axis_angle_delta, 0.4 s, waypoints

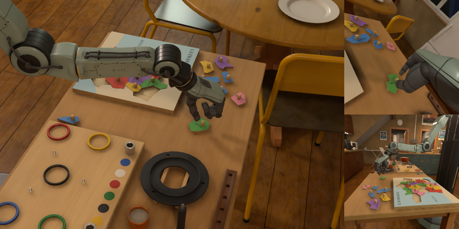R 750 86 51, 0 0 -100, 96 29 0, 8, tips 19 37 148, 21 76 150, 8 52 90, -14 48 79. Base. Camera 690 -954 1019, -2 73 -68, 100 7 4

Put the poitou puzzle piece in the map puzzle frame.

position: 0.0 0.0 -1.7; gripper: 0.8; thumb: 0.0 0.0 0.0; index: 0.0 -0.1 0.0; middle: 0.0 0.0 -0.1; ring: 0.0 0.1 -0.1
